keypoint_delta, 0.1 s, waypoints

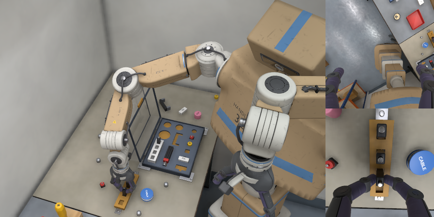R -165 1230 766, -1 100 0, 95 1 -32, 8, tips 0 -12 146, 0 12 147. L 165 694 401, -2 100 -1, -66 0 75, 126, tips 0 75 146, 0 -74 147. Base. Camera 1275, -1 71 70, 100 1 0

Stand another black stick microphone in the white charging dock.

R500479499508500498493500503t500518490i500471484 L500500499 B500500500
